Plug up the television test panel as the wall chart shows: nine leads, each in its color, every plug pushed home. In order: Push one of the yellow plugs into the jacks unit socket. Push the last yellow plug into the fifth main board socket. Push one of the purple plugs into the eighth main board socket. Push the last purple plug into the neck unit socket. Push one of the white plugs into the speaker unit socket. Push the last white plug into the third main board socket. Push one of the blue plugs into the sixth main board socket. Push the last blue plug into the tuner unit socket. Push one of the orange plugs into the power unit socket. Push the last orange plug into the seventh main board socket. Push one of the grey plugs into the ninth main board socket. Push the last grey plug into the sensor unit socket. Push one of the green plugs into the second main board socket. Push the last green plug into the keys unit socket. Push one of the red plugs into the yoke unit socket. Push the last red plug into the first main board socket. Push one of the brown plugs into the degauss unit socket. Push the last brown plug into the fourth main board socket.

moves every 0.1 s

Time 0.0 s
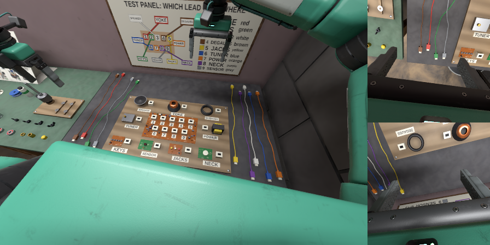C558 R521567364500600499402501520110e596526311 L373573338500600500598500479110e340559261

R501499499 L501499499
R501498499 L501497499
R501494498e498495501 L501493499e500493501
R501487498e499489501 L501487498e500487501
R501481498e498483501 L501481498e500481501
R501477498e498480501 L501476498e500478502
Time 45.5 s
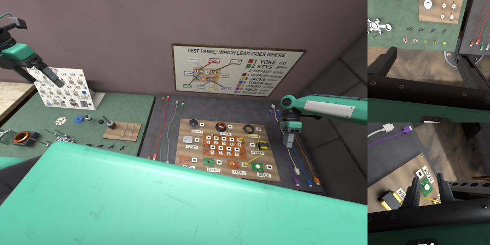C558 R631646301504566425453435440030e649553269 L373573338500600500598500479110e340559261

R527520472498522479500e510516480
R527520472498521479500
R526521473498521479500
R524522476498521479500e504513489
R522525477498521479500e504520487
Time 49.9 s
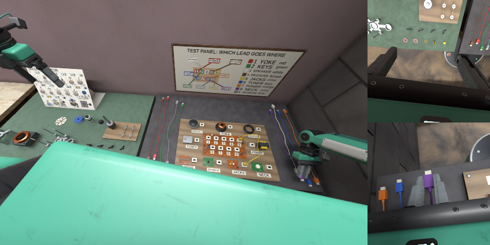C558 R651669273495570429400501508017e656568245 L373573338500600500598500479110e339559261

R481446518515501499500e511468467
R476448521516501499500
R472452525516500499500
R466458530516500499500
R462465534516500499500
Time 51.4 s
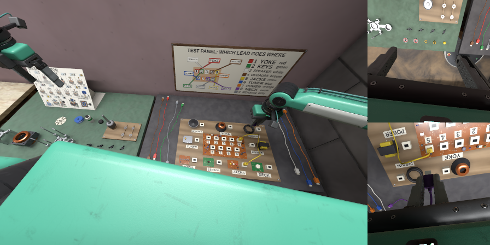C558 R587634332502600507400501509017e652553263 L373573338500600500598500479110e340559261

R455498533516500499500
R461499520516500499500
R471501498517500499500
R480502478518500499500
R489509461519500498500e509515482
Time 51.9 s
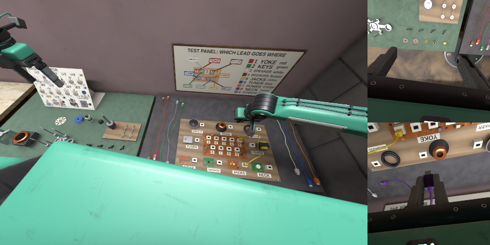C558 R570634333504593536400501510017e647558272 L373573338500600500598500479110e340559260

R494517453518500498500e511521477
R496527455517500499500e508528478
R497533463515500499500e504534481
R498535474511499499500e499532487
R499534482508500499500e497528492
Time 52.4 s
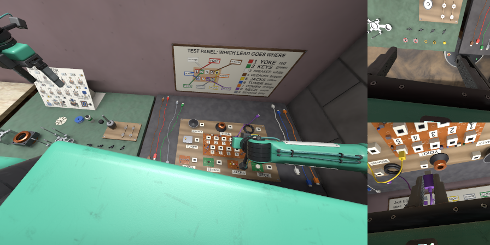C558 R568649315506581559400500510017e650573262 L373574338500600500598500479110e340559261

R500532490
R501531496
R501530499
R501529499e494514503
R501526498e494512504
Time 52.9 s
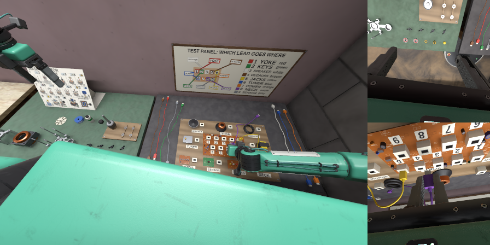C558 R568665313507579561401500510017e647582261 L373574338500600500598500479110e340559261

R501522499e495510503
R501516499e496507502
R501510499
R501505498
hold
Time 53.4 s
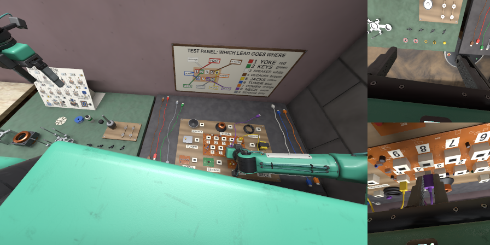C558 R568672313506579560401500510017e646586262 L373574338500600500598500479110e340559261

hold
hold
R501500499
R501502499
R501505499
R501505500
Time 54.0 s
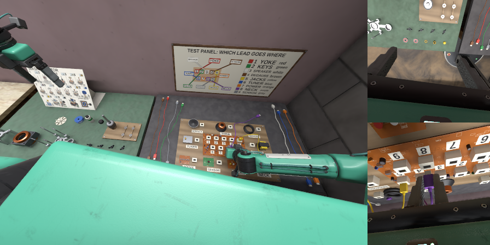C558 R568674313506579560401500510017e645587262 L373574338500600500598500479110e340559261

R501505500
R501505499
R500505498
R500505499
R501505499
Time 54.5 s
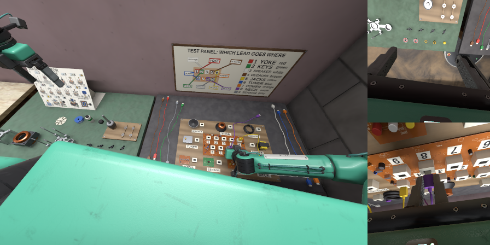C558 R568676313506579561401500510017e645588262 L373574338500600500598500479110e340559261

R501506499
R501508499500499500500
R501510499
R501509499499500500500
R501511500
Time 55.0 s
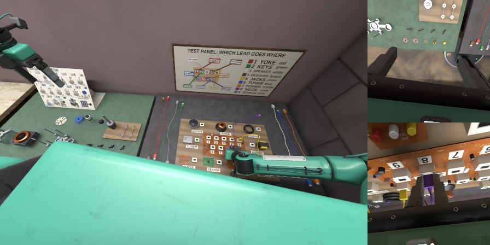C558 R568678314506579562400500510017e644590262 L373574338500600500598500479110e340559261

R501509499
R501500499500500500500
R501500499499500500500
hold
hold
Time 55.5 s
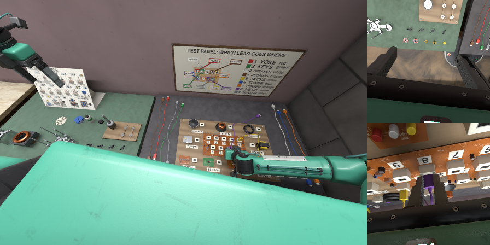C558 R568678313506579561400500510017e644590261 L373574338500600500598500479110e340559261

hold
hold
R501499499
hold
R501498499
hold
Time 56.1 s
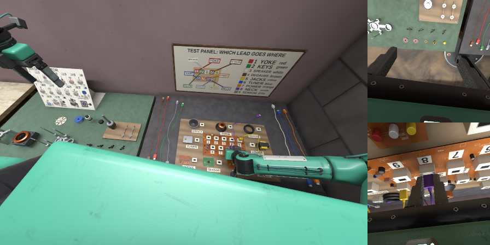C558 R568678313506579561400500510017e644590261 L373574338500600500598500479110e340559261

R501498499500500500500
hold
hold
hold
R501499499500500500500
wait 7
R501499499500500500513
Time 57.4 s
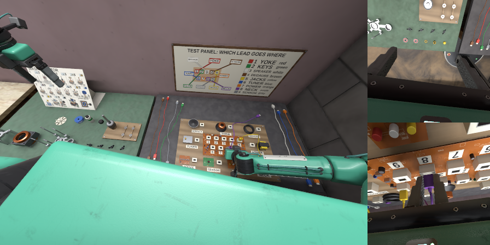C558 R568678313506579560400500510019e645589261 L373574338500600500598500479110e340559261

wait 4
R500500499
R500499498
R500496497
R500492495501500500500
R500485491
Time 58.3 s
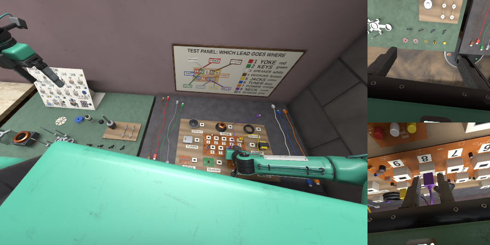C558 R568676312506579561400500509030e645589261 L373574338500600500598500479110e340559261

R500478487
R499470483e508487494
R499465480499499499500
R500465482498497496500
R501468485496494494500
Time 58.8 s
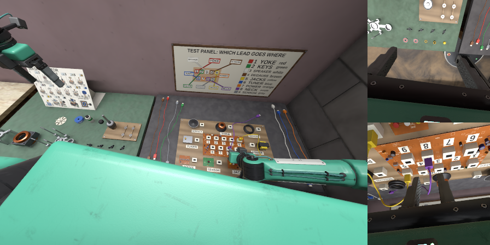C558 R567661304507580560400503507030e649583257 L373574338500600500598500479110e340559261

R502474491492489490500
R504479496490486486500e500476518
R506483502488483483500
R507483505487481482500
R509481507486481482500
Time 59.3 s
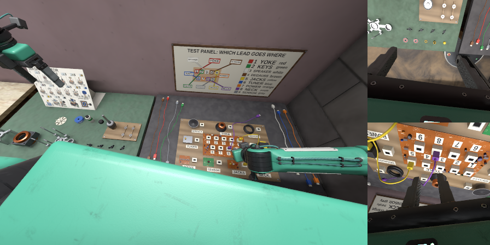C558 R570650303513587547406526478030e649571264 L373574338500600500598500479110e340559261

R511479508486481482500
R514477511486481482500e491465523
R516478515486481481500
R521481523487481481500
R527486530487481482500
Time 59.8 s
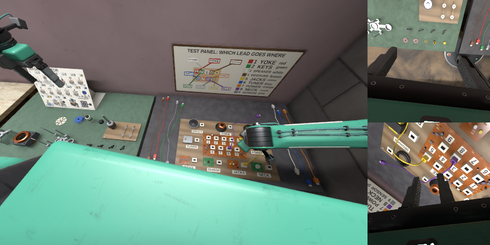C558 R577640311529590533433544440030e646554275 L373574338500600500598500479110e340559261

R533491537486481482500
R538496543487481482500e488476515
R540499547488481482500e489486514
R540500548488482483500e493498510
R540504547488483484500e490504513
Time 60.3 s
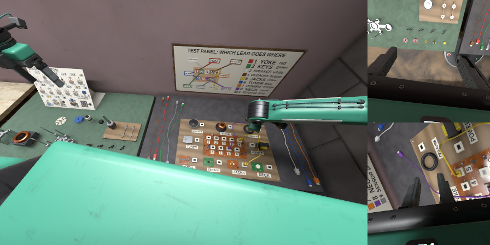C558 R598638337549584524476540411030e640545282 L373574338500600500598500479110e340559261

R541509547489483484500e491511513
R539515546489483484500e488515516 Le500498501
R537521545489483484500e487521518
R534529542490484485500e484527518 Le501504504
R531533539490484486500e482530518
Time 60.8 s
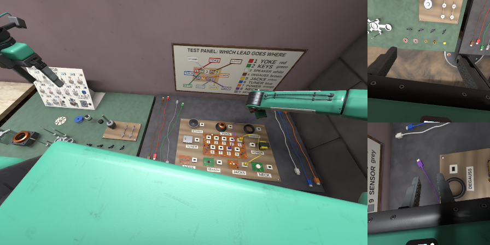C558 R616647359562574525509524403030e635553289 L373573338500600500598500479110e340559261

R529541533491485486500e480537517
R525546529491485486500e478542515
R521544524492487488500e478543512
R516538519494489491500e479537510
R511528513496492494500
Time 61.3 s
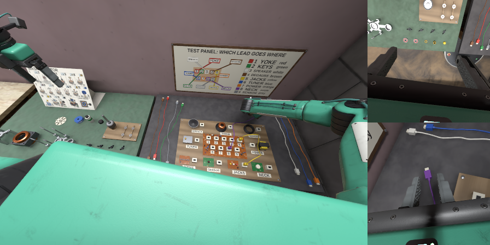C558 R628668374571564529535503406030e624572296 L373573338500600500598500479110e340560261

R507518508498494496500
R503509502
R501503499500499499500
hold
hold
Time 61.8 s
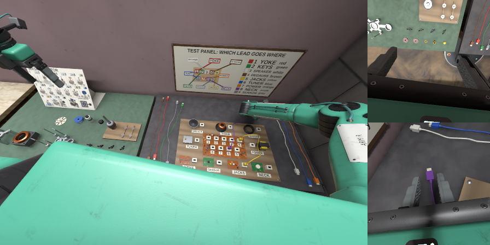C558 R630673376573561531540499408030e621576297 L373574338500600500598500479110e340560261

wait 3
R500500498
hold
hold
R502500499
R504503500
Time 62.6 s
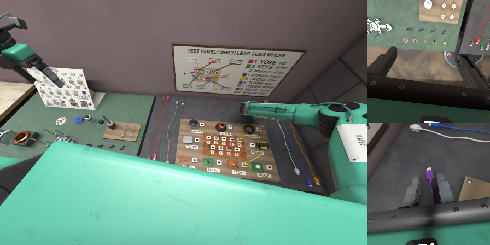C558 R630674376573561531540500408030e621576297 L373574338500600500598500479110e340560261

R508507502
R513514505
R517519506501499500500
R516520505
R513517504
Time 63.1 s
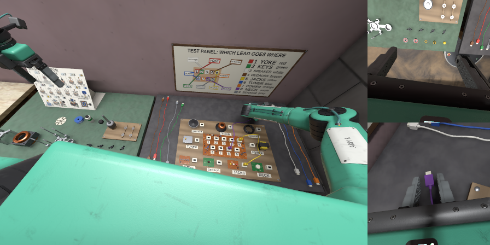C558 R637682379572561532541500409030e617584297 L373574338500600500598500479110e340560261

R508513502
R504509501
R501506500
R501504500
R502503499
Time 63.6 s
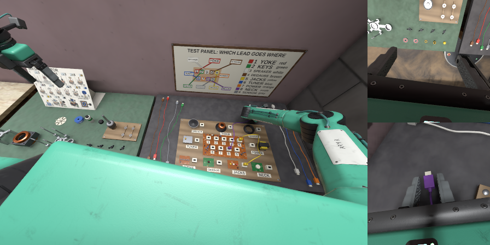C558 R638687380572561532541500409030e615587297 L373574338500600500598500479110e340560261

hold
hold
R501501498
R501502498
R501499499
hold
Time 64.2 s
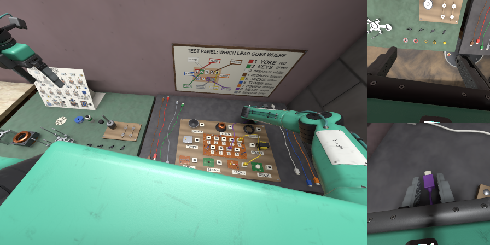C558 R638687380572561532541500409030e615588297 L373574338500600500598500479110e340560261

hold
hold
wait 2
R501500498500500500470
hold
hold
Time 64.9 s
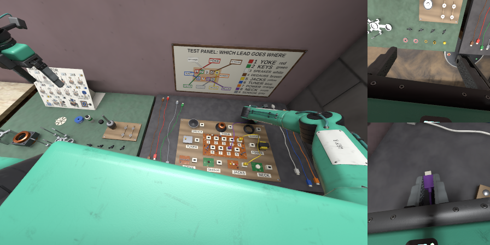C558 R638687380572561532541500409017e615588297 L373574338500600500598500479110e340560261

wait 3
R500496499500500501500
R499492498
R498484496501501502500
R497477493502503504500
R497469489505507507500
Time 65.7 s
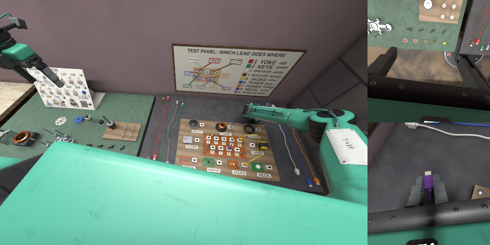C558 R637681379571563532539502408017e620583296 L373574338500600500598500479110e340560260

R497464485507511510500
R497460481509514513500e529472484
R497458479511516515500
R497458477512517516500
R496460475512518517500
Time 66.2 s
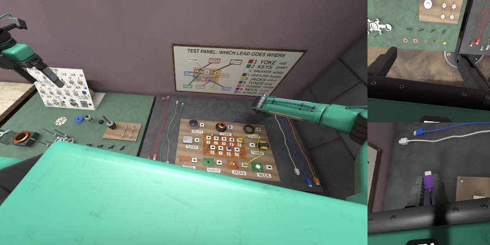C558 R635661370562574527512525404017e636569285 L373574338500600500598500479110e340560261

R496465470511518517500
R495471465511518517500
R494477459512518517500e527489458
R493482453512518517500e525490455
R493485450512518517500
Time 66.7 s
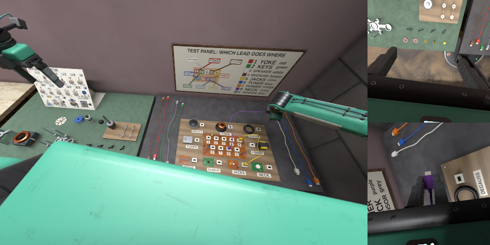C558 R631646348545585527468543416017e654561258 L373574338500600500598500479110e340560261

R493486449511518517500
R493487449511518517500
R492487449512517517500
R492487449512517516500
R492487451512518516500
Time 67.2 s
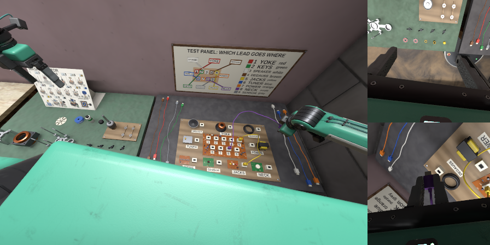C558 R628639325530590533435544438017e660559233 L373574338500600500598500479110e340560261

R493489453511518517500
R493492455511517517500
R493497459512517517500
R494503462512517517500
R495510465512517516500
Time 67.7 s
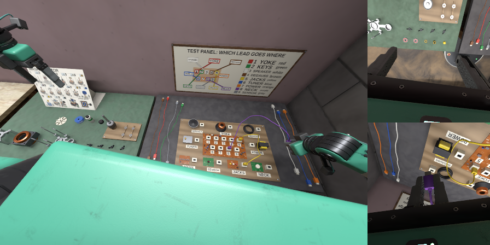C558 R624637303515588545409530472017e659553204 L373574338500600500598500479110e340560262

R495516468512517516500e491492463 Le501499501
R495522470512517516500
R496526472511516515500
R496529475509513513500
R497529482507510510500
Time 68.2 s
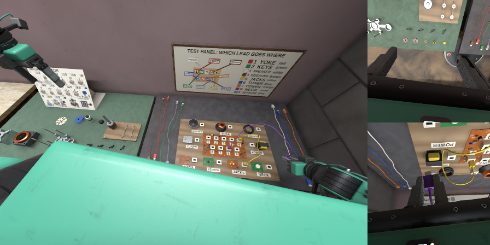C558 R622648289507581558400506504017e656550190 L373574339500600500598500479110e340560262

R499529489504506506500
R499529494502503503500
R500529497
R500529499
R500526499
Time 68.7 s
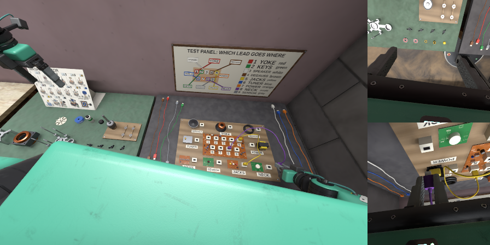C558 R621664286506579561400500510017e659555200 L373574339500600500598500479110e340560262

R500522499
R500516499e502507514
R500510499e501506508
Re500503503
hold
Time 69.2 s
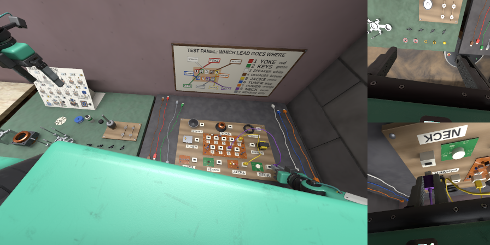C558 R621671285506579561400500510017e660557207 L373573338500600500598500479110e340560262

hold
hold
hold
hold
R500500500
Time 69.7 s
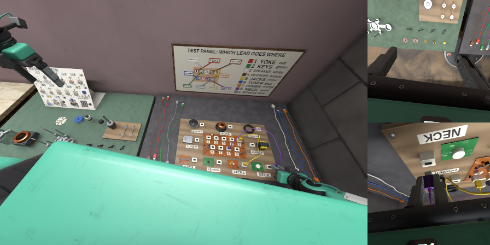C558 R621671286506579561400500510017e660557207 L373573339500600500598500479110e340560262

hold
hold
R500499499
hold
Le499497498
R499502499
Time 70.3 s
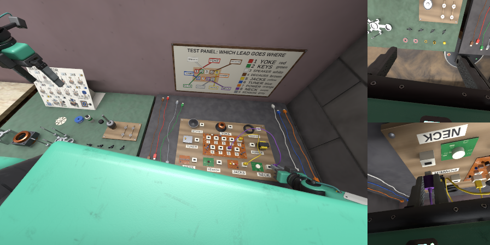C558 R621671286506579561400500510017e660558207 L373573338500600500598500479110e340559262

R499504500
R499505500
R499505500
R498505499
R499505499
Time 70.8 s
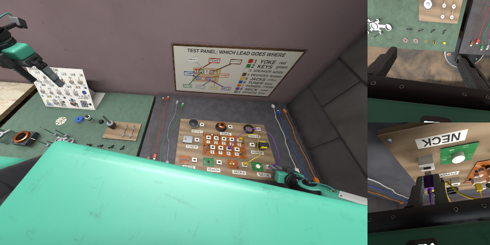C558 R620674286506579561400500510017e660559211 L373573338500600500598500479110e340559261

R500505499e499505501
R501505499
R500506498
R500505500
R500505499
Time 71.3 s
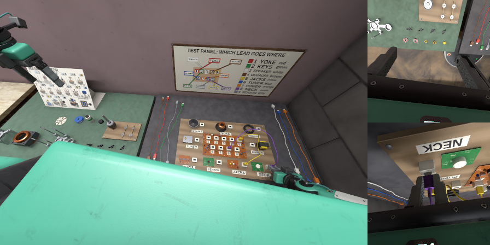C558 R620677286506579561400500510017e660561212 L373573339500600500598500479110e340559262

R500506499
R500508499
R500509499
R500511499
R500510499
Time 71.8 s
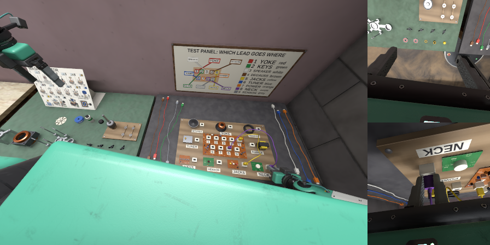C558 R621678287506578562401500510017e660563214 L373573339500600500598500479110e340559262

R500500499499500500500
hold
hold
hold
hold
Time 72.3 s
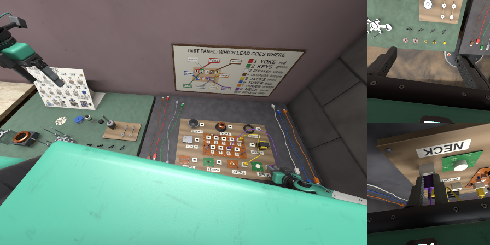C558 R620678286506579561401500510017e660562213 L373573339500600500598500479110e340559262

hold
R500499500
hold
R500499499500500501500
hold
hold
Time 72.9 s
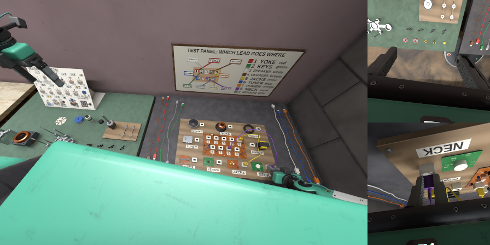C558 R620678286506579561401499510017e660562213 L373573339500600500598500479110e339559261

R500499499500500500513
hold
hold
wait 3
R500499499
R500496498
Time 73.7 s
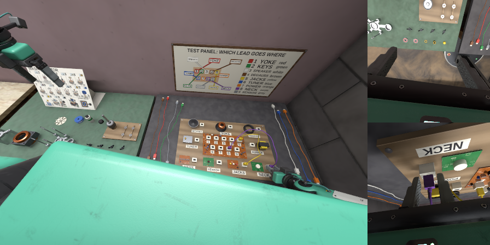C558 R620678286506579561401499510030e660562213 L373573338500600500598500479110e340559261

R499493495
R499486492
R499480489
R500472488499500500500
R500469488496500500500
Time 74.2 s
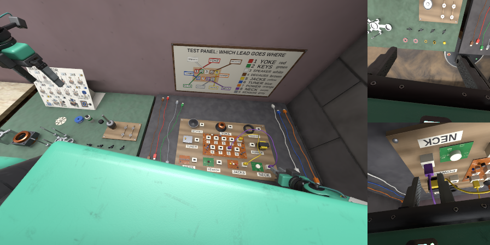C558 R620668282506580560401500510030e659556204 L373573338500600500598500479110e339559261

R502470490491500500500
R504474492486500501500
R504479495483500502500
R505484497481500503500
R506486498479500503500
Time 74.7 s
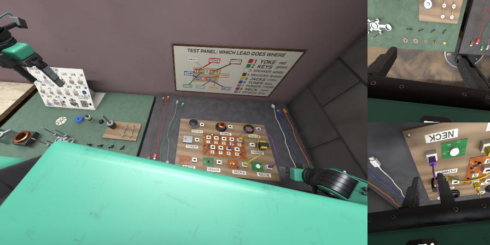C558 R623656279504593536401500510030e657549195 L373573339500600500598500479110e340559262

R509485498475500503500
R512482498471500503500
R519482502469500503500
R526485506469500503500
R536492510469500504500
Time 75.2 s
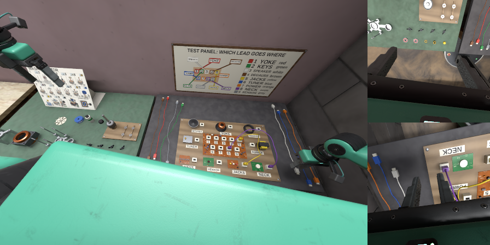C558 R632648281499599485400500509030e660554206 L373573339500600500598500479110e340559262

R543498514469501503500
R545509516471501503500e500525562
R544519516472500502500e495526566
R541531514473500501500e489529569
R536539512475500501500e482535569
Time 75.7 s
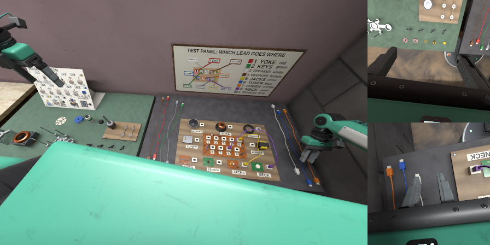C558 R654657289493579439401499510030e658567236 L373573338500600500598500479110e339559261

R530541509479500500500
R523538507483499500500
R516529503488499499500
R511519501492499499500
R507509499496499498500
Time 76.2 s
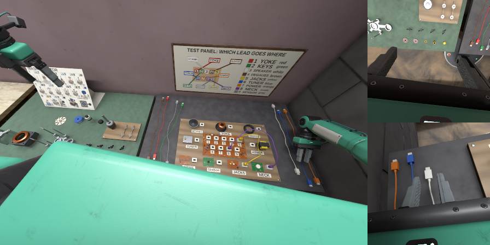C558 R663672292491562422401499510030e647583261 L373573338500600500598500479110e339559261

hold
R501500499
hold
R500501499
R500504496
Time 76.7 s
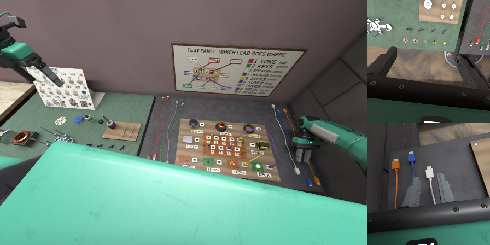C558 R663673292493562422400500510030e646584262 L373573338500600500598500479110e339559261

R500508491
R499514485
R499519481
R499520481
R499517485
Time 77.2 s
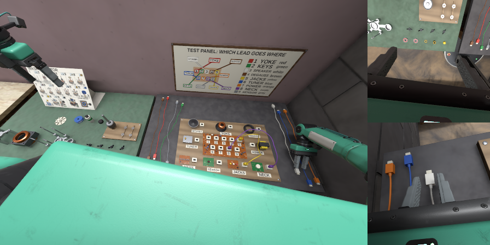C558 R663681284493561421400500509030e646587259 L373573338500600500598500479110e339559261

R499514490
R499510495
R499507498
R500505498
R500503498
